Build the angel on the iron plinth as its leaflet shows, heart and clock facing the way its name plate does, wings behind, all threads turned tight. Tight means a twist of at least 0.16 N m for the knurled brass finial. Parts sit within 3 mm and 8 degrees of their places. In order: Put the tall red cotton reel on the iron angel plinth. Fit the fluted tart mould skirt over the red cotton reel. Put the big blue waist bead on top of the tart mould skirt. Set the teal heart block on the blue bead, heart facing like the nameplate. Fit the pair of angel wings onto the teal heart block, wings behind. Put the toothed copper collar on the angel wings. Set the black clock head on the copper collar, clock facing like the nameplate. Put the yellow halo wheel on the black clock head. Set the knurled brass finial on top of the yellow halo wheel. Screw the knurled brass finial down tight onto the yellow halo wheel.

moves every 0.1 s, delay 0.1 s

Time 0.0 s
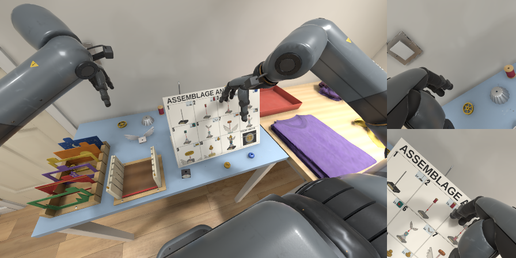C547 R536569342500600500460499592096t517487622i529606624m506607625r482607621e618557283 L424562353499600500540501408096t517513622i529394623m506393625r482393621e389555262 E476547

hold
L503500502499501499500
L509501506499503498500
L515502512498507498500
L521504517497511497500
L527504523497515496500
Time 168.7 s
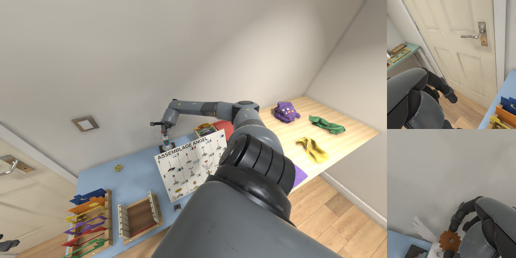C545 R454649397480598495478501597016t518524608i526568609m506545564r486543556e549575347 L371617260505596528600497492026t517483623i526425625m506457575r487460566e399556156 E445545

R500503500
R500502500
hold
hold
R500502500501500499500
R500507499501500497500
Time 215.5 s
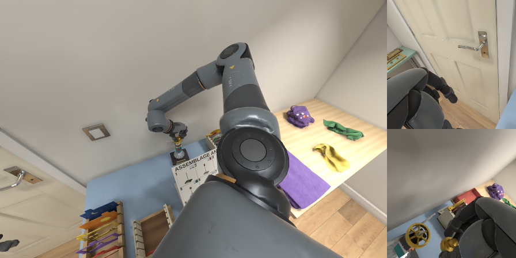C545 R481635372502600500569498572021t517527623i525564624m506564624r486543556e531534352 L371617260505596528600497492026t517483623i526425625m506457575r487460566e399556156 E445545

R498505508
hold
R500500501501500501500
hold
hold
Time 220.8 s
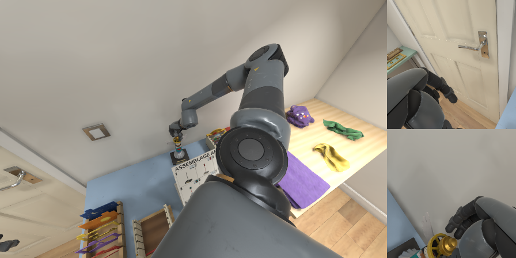C545 R476645381500600501430500571037t517520623i526573625m506574625r487540567e552533347 L371617260505596528600497492026t517483623i526425625m506457575r487460566e399556156 E445545

R501499498t500505500i500495500m500495500
R501499499500502500500t500504500i499495500m500495500
R500500500500503500500t500504500i500495500m500495500
R500500500500504500500t500504500i500499500m500495500
R501500499500507500500t500499500m500495500
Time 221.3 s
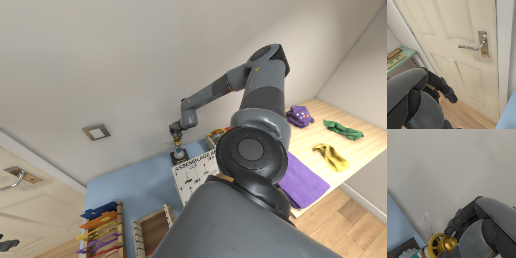C545 R476644380500600501432499574023t517526624i525566625m506565625r487540567e553533346 L371617260505596529600497492026t517483623i526425625m506457575r487460566e399556156 E445545

R501500499500512500500t501503499i500497499m500499499
R500500499500524500500t501508498i499493498m500497498r500500498
R500500499500537500500t501513497i499491498m500494497r500500497
R500500500500545500500t501514496i499490498m500492497
R500499499501548500500r500500497
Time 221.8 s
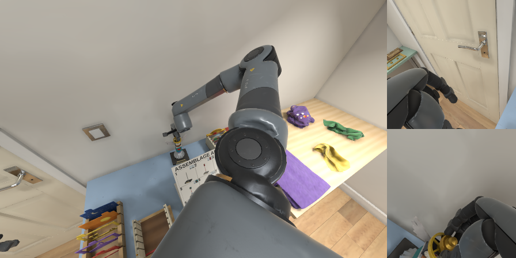C545 R476644380500600500470500595020t516528623i525566625m506564624r487540564e549534348 L370617260505596528600497492026t517483623i526425625m506457575r487460566e399556156 E445545

R500499499501549500500t502514496r500500497
R500500499500547500500r500500497
R500500499500547500500r500500497
R500500499500548500500
R500500498500535500500r500501497
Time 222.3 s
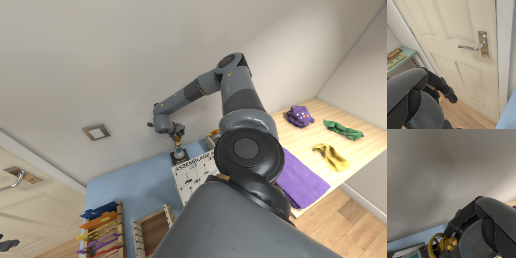C545 R476645380499600500556500583019t516529623i525565625m506564624r487541560e532540353 L371617260505596528600497492026t517483623i526425625m506457575r487460566e399556156 E445545

R500499498500516499500
hold
Rr500501499
Rt502513497m500494498
R500500499t501506499i500496499m500497499
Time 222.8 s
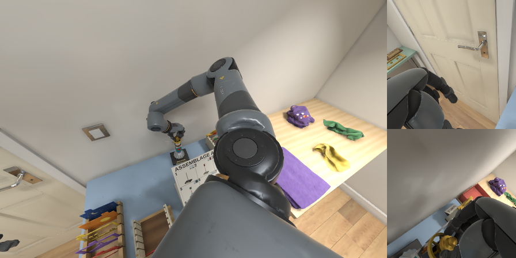C545 R476645380500600500574499567019t517529623i525565625m506563624r487542557e526543354 L371617260505596528600497492026t517483623i526425625m506457575r487460566e399556156 E445545

R500500499499498501500t499500500i500501500m500500499r500499501
R500500499499495501500t500499500m500501500
R500499499500490501500t500498500i500501500m500501500
R501499500500477500500t500498500i500501500m500502500
R500499501500462500500t500497500i500502500m500503500
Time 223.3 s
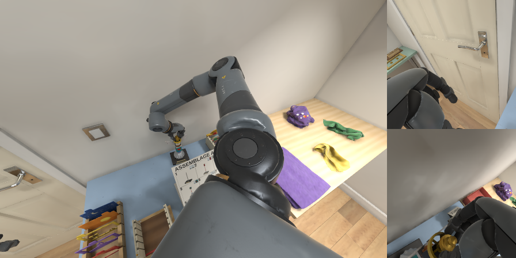C545 R476644380499600500566500575024t517527623i525568625m506566625r487541558e527542354 L370617260506596528600497492026t517483623i526425625m506457575r487460566e399556156 E445545

R500499501500453500500t500493500i501508499m500509500r500499503
R501499501500450500500t500494500i501506499m500507500r500499506e533487492
R501499501499450500500
R500500501499450500500r500500505
R500501501500453500500i500499500
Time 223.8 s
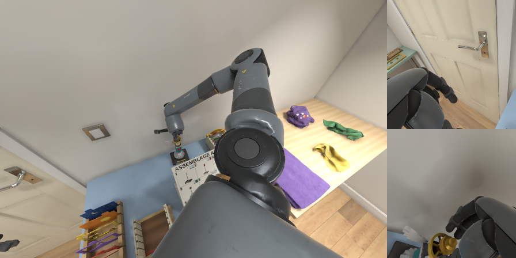C545 R476644380500600499485501599037t517520623i526575625m506574624r487540563e543536351 L370617260506596529600497492026t517483623i526425625m506457575r487460566e398556156 E445545

R501501500500458500500r500500502
R501501500499463500500r500500501e511495494
R500500501499476501500r500500501
R499499503
hold
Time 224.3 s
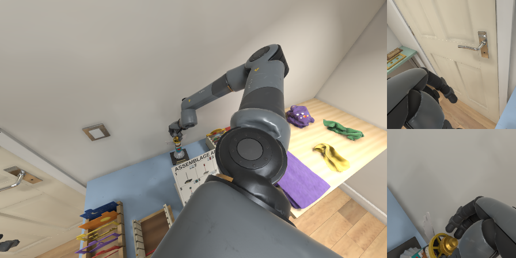C545 R476644380501600499430501571037t516520623i526574625m506574624r487540566e552534347 L370617260506596529600497492026t517483623i526425625m506457575r487460566e398556156 E445545

hold
Rt500501500i500498500m500498500
R501499499t500504500i500496500m500495500
Ri500496500
R501499499500501500500t500504500i500496500m500495500
R500499499500502500500t500503500i500496500m500495500
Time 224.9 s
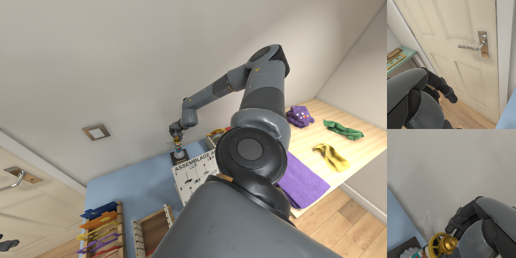C545 R476644380500600499430501571031t517523623i526570624m506570624r487540567e553533346 L370617260505596529600497492026t517483623i526425625m506457575r487460566e399556156 E445545

R500500500500503500500t500503500i500496500m500495500
R500500500500504500500t500503500i500496500m500495500
R501500500500509500500t500503500i500495500m500495500
R501500500500515500500t500504500i500501500m500500499
R500500499500528500500i500498499m500498498
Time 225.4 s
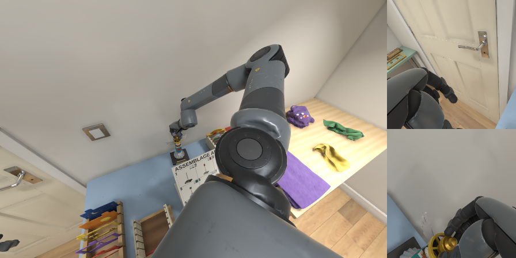C545 R476644380500600499436501577022t516526623i525566625m506564625r487540567e553534346 L371617260506596528600497492026t517483623i526425625m506457575r487460566e399556156 E445545

R500500500501540500500t501509498i500495499m500495498r500500497
R500499500501547500500t502514496i499490497m500491497
R499499500501549500500r500500497
R499499500500548500500t502514496i499490497m500491497r500500497
R499499500500547500500t502515496i499491498r500500497
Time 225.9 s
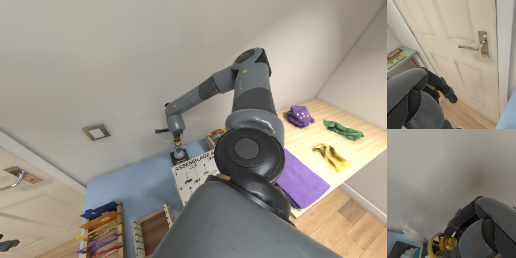C545 R476644380499600499503501600019t516528623i525565624m506563624r487540564e542537351 L371617260505596528600497492026t517483623i526425625m506457575r487460566e399556156 E445545

R499499500500548500500m500492498r500500497
R499499499500545500500r500500497
R499499499500530500500
R499499499500512500500r500501498
hold
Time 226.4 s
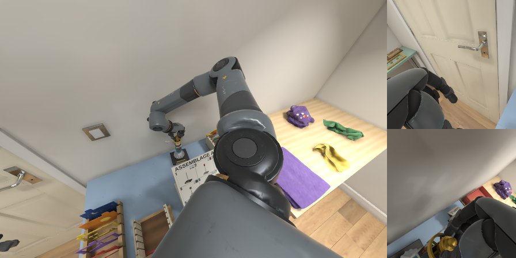C545 R476645380499600500572501569019t516528623i525565625m506563625r487540559e528543354 L371617260505596528600497492026t517483623i526425625m506457575r487460566e399556156 E445545

R499499499
Rt502512497i499493498m500494497r500501499
R499499499500499500500t501505499i500497499m500498499r500500499
R499499499500498499500t500499500i500501500m500501500r500499500
R499499500500494499500i500501500m500501500r500499501
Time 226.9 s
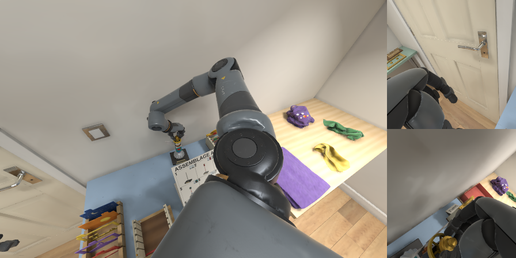C545 R476644380499600500574501568020t516528623i525565625m506563625r487542557e527543354 L370617260505596528600497492026t517483623i526425625m506457575r487460566e398556156 E445545

R499499500500488500500t500498500i500501500m500501500
R500499501500474500500t500497500i500502500m500502500
R501499501500460500500t500495500i500505500m500505500r500500501
R501499501500452500500t500493500i501507500m500510499r500500504
R501499500500450500500t500495500m500508499r500499506e534486491
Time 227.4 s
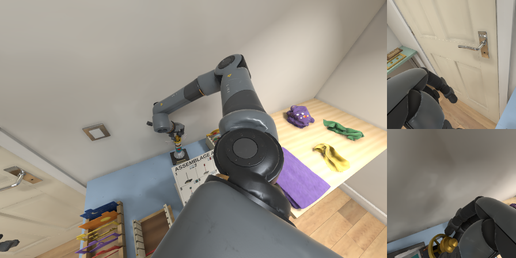C545 R476644381500600500543501590028t516524623i526569625m506567625r487541558e534540353 L371617260506596528600497492026t517483623i526425625m506457575r487460566e399556156 E445545

R501500500500450500500m500504499r500500506
R500501501499450500500r500500504
R501501501499454500500m500499500
R501501501499460500500t501500500r500500501
R501502501500467500500r500500501e510495495
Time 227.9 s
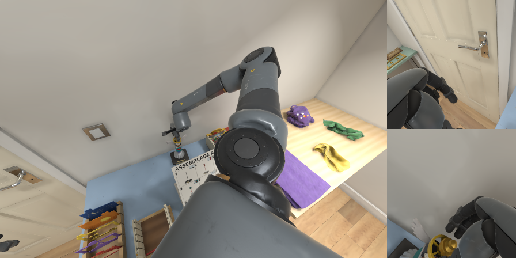C545 R475644381501600499455501589039t516519623i526575625m506575624r487540566e550535348 L370617260506596529600497492026t517483623i526425625m506457575r487460566e399556156 E445545

R500501502500481501500
hold
R501500500
hold
R501500499t500504500i500495499m500497500
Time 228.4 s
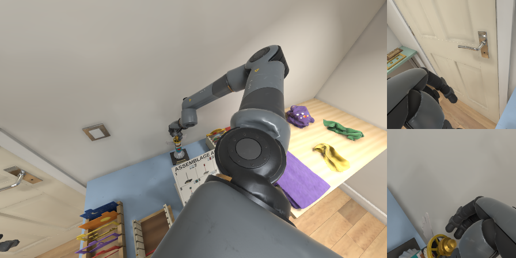C545 R476644381500600500430501571039t517519623i526575625m506574624r487540567e553534346 L371617260505596528600497492026t517483623i526425625m506457575r487460566e399556156 E445545

R502500498t500505500i499494499m500495500
R503500497500501500500i499494500
Rt500504500i500496500m500495500
R501500499500502500500t500503500i500496500m500495500
R500500500500504500500t500504500i500501500m500495500
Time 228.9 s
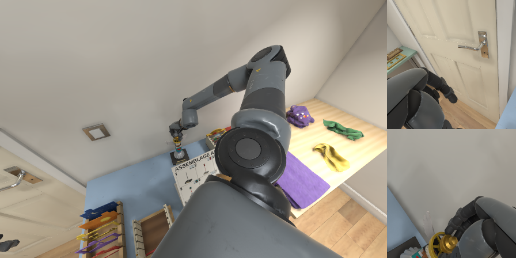C545 R476644380500600499430500572028t517524623i525568625m506569624r487540567e553534346 L370617260505596528600497492026t517483623i526425625m506457575r487460566e399556156 E445545

R500500500500506500500t500504500i500501500m500498500
R500500500500510500500t500504500m500501500
R500500500500518500500t500499500i500499500m500499500
R500499500500532500500t500503499i500497499m500496499r500500499
R499499500501543500500t501508498i500495499m500494498r500500497
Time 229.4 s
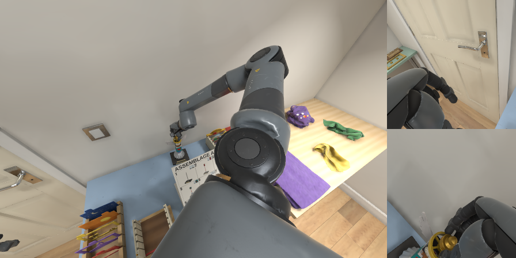C545 R476644380500600499444501583023t517528624i526569625m506566625r487540567e552534347 L370617260505596528600497492026t517483623i526425625m506457575r487460566e398556156 E445545

R498499500501547500500t501511497i500494499m500495498
R499500500501548500500t502512497i500494499m500496498r500500497
R499499500500548500500t502513496m500495498r500500497
R499499501500548500500t503514496i500494498r500500497
R499499501500548500500r500500497
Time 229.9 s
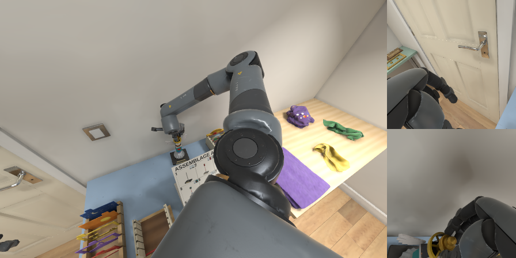C545 R476644380499600499525501597020t516529623i525567624m506563624r487540562e538539352 L371617260505596529600497492026t517483623i526425625m506457575r487460566e399556156 E445545

R499499500500543499500t503515496i499493498m500494498r500500497
R499499500500525499500
Rr500501498
hold
Rt503514496r500501499
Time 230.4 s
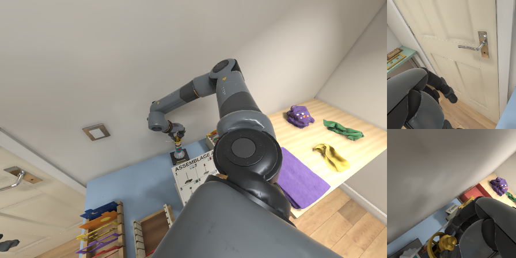C545 R477645380499600500574501568019t516529623i525567624m506563624r487541558e528544354 L371617260506596528600497492026t517483623i526425625m506457575r487460566e399556156 E445545

Rt502508498i500496499m500497499
Rt500502500i500499500m500499500
R499499501500498499500t500499500i500501500m500501500r500499501
R499499500500493499500t500499500i500501500m500502500
R500499500500484500500t500499500i500502500m500502500
R501499501500469500500t500498500i500503500m500502500
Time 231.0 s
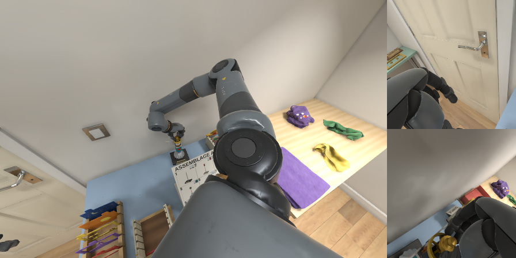C545 R476644380500600500570500571023t516527623i525568624m506565624r487541558e528544354 L370617260505596529600497492026t517483623i526425625m506457575r487460566e399556156 E445545

R501499501500456500500t500493500i501506500m500508500r500500502
R501499500500451500500t501492500m500509500r500500505
R501500500500450500500t501495500i500502500m500506500r500499506
R501501500499449500500r500500505
R501501501499451500500i500500501r500500503
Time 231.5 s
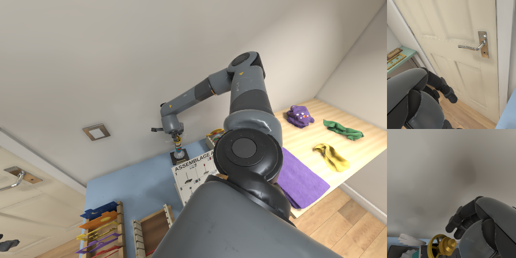C545 R476644381500600500501500600038t517519623i526574624m506574625r487540563e543538351 L370617260506596529600497492026t517483623i526425625m506457575r487460566e399556156 E445545

R500501501499457500500r500500502
R500502500499461500500e513493493
R500501501500471501500i500500499r500500501
R500499502500486502500
hold
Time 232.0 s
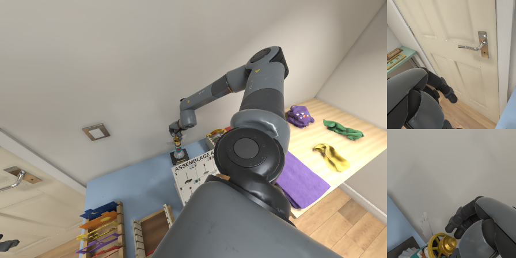C545 R476644381501600500432500573038t517519623i526574625m506574625r487540566e553534346 L370617260506596528600497492026t517483623i526425625m506457575r487460566e399556156 E445545

R500500500
hold
R500500500500500500500
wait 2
R501500499t500505500i500496500m500495500
R501500498
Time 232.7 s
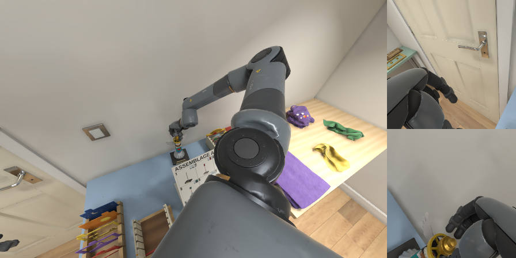C545 R476644381500600500430500571038t517519623i526574624m506574625r487540567e554534346 L370617260505596528600497492026t517483623i526425625m506457575r487460566e399556156 E445545

R501500498500501500500t500505500m500495500
R501500499500502500500t500504500i500497500m500495500
R501500500500502500500t500504500i500497500m500495500
R500500500500503500500t500504500i500497500m500495500
R500500500500507500500t500504500i500497500m500495500
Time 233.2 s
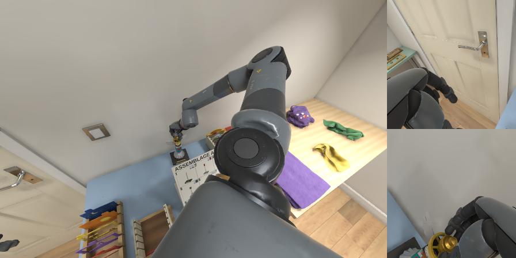C545 R476644380499600500431500573025t517526624i525568624m506566625r487540567e554534346 L370617260505596529600497492026t517483623i526425625m506457575r487460566e399556156 E445545

R500500500500512500500t500499500i500496500m500499500
R500500499500522500500t500502499i500500501m500498499
R500500499500536499500t501509498i500498499m500496498r500500498
R500500499500545500500t502515496i500495498m500493497r500500497
R499499500501548500500t502515496i499493498m500493497r500500497
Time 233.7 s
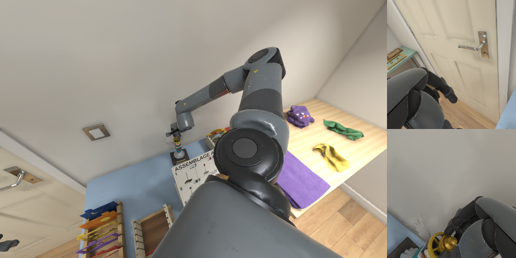C545 R476644380500600499461501592021t516528623i525567625m506564625r487540566e550536348 L370617260505596528600497492026t517483623i526425625m506457575r487460566e398556156 E445545

R498499500501548500500i499492498m500493498r500500497
R498499500500548500500m500494498r500500497
R498499500500549500500t503514496r500500497
R498499500500549500500r500500497
R498499500500537500500
